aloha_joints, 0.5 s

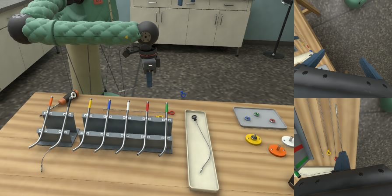R joints 79 54 -77 87 82 -89 -12, 878 -425 114, 7 3 -100, -70 71 -3, 0. L joints 106 18 -88 84 -76 98 -113, 814 -65 384, 0 0 -100, 0 100 0, 110. Torso joints 639. Camera 1366 -1077 568, -51 67 -54, 79 62 2
[1.858, 0.320, -1.539, 1.466, -1.318, 1.715, -1.973, 1.00, 1.371, 0.950, -1.344, 1.526, 1.431, -1.548, -0.218, 0.00, 0.639]

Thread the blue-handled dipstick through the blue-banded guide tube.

[1.858, 0.320, -1.539, 1.467, -1.319, 1.714, -1.973, 1.00, 1.384, 1.038, -1.290, 1.624, 1.464, -1.424, -0.551, 0.00, 0.639]
